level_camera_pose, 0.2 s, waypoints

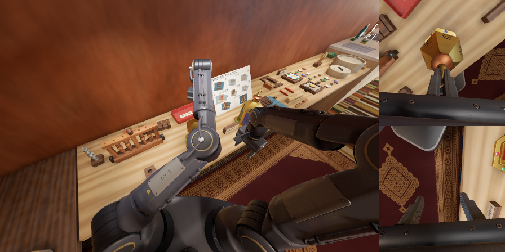R 256 544 310, 0 100 0, -55 0 83, 68. L 49 470 506, 0 100 0, 96 0 -29, 5. Base. Head 0 50. Camera 768, 0 77 64, 100 0 0
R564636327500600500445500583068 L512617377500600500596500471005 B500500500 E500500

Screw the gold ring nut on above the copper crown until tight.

R564636327500600500446500584068 L512619377500600500595500470000
